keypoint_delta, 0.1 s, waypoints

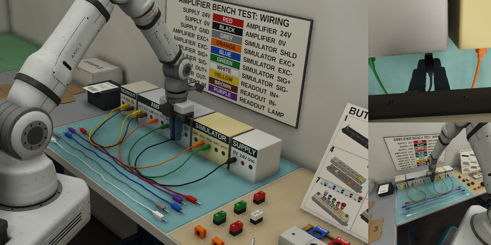R -1 643 1386, 2 100 1, 67 0 -75, 11. Base. Camera 700, 2 40 92, 100 -4 0

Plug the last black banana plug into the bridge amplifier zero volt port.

R504500504507500492493500508 B500500500
